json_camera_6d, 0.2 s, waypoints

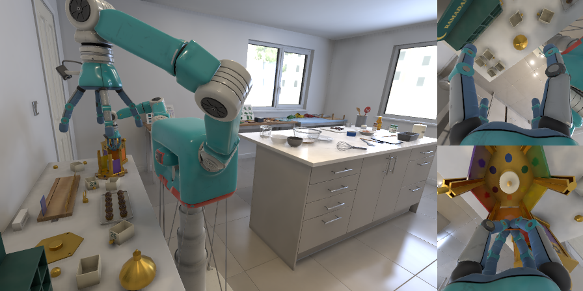R -681 22 1425, -6 96 27, -66 -24 72, 1, tips 0 -8 122, 9 0 122, 0 7 123, -7 0 122. L -250 -46 476, -4 96 27, -55 -24 80, 126, tips 0 73 123, 73 0 123, 0 -73 123, -73 0 123. Base. Camera 577, 4 -96 -27
{"right": {"position": [-0.681, 0.022, 1.425], "rotation": [-0.753, 0.139, -0.643, -0.655, -0.242, 0.715], "gripper": 0.001, "thumb": [0.000, -0.008, 0.122], "index": [0.009, 0.000, 0.122], "middle": [0.000, 0.007, 0.123], "ring": [-0.007, 0.000, 0.122]}, "left": {"position": [-0.250, -0.046, 0.476], "rotation": [-0.833, 0.113, -0.542, -0.552, -0.244, 0.798], "gripper": 0.126, "thumb": [0.000, 0.073, 0.123], "index": [0.073, 0.000, 0.123], "middle": [0.000, -0.073, 0.123], "ring": [-0.073, 0.000, 0.123]}, "base": [0.000, 0.000, 0.000]}

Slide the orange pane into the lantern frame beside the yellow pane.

{"right": {"position": [-0.681, 0.044, 1.430], "rotation": [-0.753, 0.138, -0.643, -0.655, -0.243, 0.716], "gripper": 0.000, "thumb": [0.000, 0.006, 0.113], "index": [-0.011, 0.001, 0.109], "middle": [0.001, -0.017, 0.106], "ring": [0.012, 0.000, 0.108]}, "left": {"position": [-0.250, -0.045, 0.476], "rotation": [-0.833, 0.113, -0.542, -0.552, -0.243, 0.797], "gripper": 0.126, "thumb": [0.000, 0.073, 0.123], "index": [0.073, 0.000, 0.123], "middle": [0.000, -0.073, 0.123], "ring": [-0.073, 0.000, 0.123]}, "base": [0.000, 0.000, 0.000]}
